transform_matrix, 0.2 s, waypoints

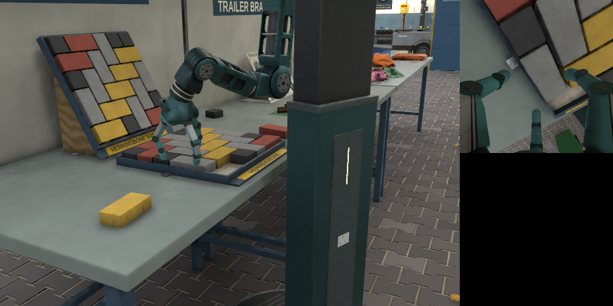R 110 314 68, 6 -15 -99, -58 -81 9, 101, tips 0 -58 152, 53 31 152, -50 29 152. Base. Camera -874 904 414, 77 -57 -29, -60 -80 -2
matrix: 0.813 -0.579 0.057 0.110 -0.567 -0.811 -0.146 0.314 0.130 0.086 -0.988 0.068; gripper: 0.101; thumb: 0.000 -0.058 0.152; index: 0.053 0.031 0.152; middle: -0.050 0.029 0.152
base: 0.000 0.000 0.000

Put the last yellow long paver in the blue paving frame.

matrix: 0.919 -0.393 0.036 0.070 -0.388 -0.916 -0.098 0.399 0.072 0.076 -0.995 0.073; gripper: 0.100; thumb: 0.000 -0.058 0.153; index: 0.051 0.029 0.152
